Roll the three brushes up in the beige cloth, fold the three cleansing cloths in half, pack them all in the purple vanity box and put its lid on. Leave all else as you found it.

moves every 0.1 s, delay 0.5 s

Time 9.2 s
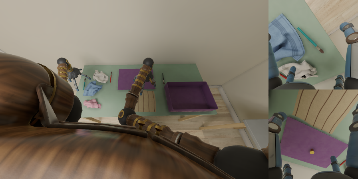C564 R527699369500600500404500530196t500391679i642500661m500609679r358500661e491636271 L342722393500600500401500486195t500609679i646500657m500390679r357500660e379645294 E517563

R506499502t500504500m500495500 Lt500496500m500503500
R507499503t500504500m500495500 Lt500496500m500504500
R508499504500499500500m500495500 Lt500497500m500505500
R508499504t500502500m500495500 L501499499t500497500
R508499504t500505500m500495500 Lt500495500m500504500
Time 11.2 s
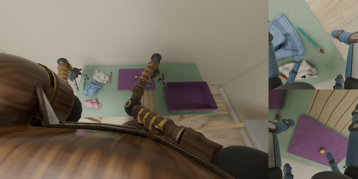C564 R543699380500600500404500528147t500415679i641500662m500582679r359500662e500634286 L343722392500600500401500486147t500583679i647500657m500416679r358500661e379646294 E517563

R514499509t500504500i501500500m500490499r500500501 Lt500498500m500505500
R516499509501500500500t500499500i501500499m500498500r499500499 Lt500496500m500505500
R516499509t500502500m500496500r499500500 L501500498t500496500m500505500
R515499509t500505500 Lt500495500m500505500
R515499509t500508500m500495500 Lt500495500m500505500
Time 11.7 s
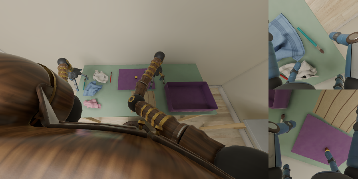C564 R551699386500600499404500527134t500420679i644500659m500574679r356500659e504632292 L343722393500600500401500487132t500575679i647500657m500424679r358500661e379645294 E517563

R515499508 L501499499t500495500m500505500
R515499508t500505500m500495500 Lt500495500m500505500
R515499509501499500500t500505500m500496500 L501499499t500495500m500505500
R515499509t500505500m500495500e512492514 Lt500495500m500505500
R515499508t500505500m500495500e512492514 L500499499t500495500m500505500
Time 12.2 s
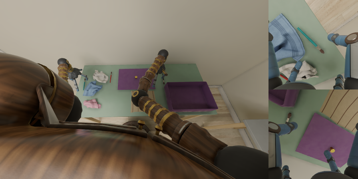C564 R558699391500600500404500527121t500427679i646500657m500568679r354500657e510630299 L342723392500600500401500487119t500569679i647500657m500431679r358500661e379646294 E517563

R514499508t500505500m500495500e513493513 Lt500495500m500505500
R514499509t500505500m500495500e514493513 L501500499t500495500m500505500
R515498509t500505500m500495500 Lt500495500m500505500
R514499508500499500500t500505500m500496500 L501500498t500495500m500505500
R514499508t500505500m500495500 L501500498t500495500m500505500
